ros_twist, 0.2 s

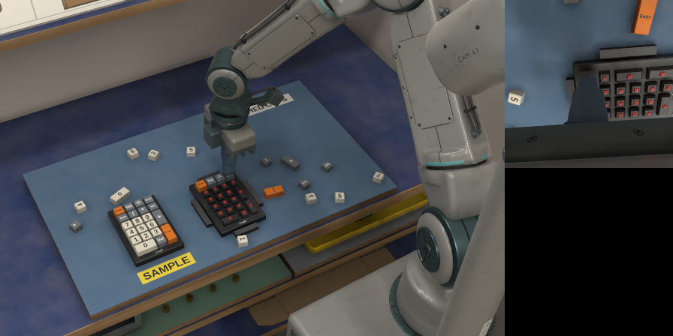R 510 124 61, 1 0 -100, -100 3 -1, 0. Camera -366 642 1104, 58 -38 -72, -52 -85 3

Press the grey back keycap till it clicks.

twist: {linear: {x: 0.001, y: -0.001, z: -0.010}, angular: {x: 0.00, y: 0.00, z: 0.00}}
gripper: {position: 0.000}
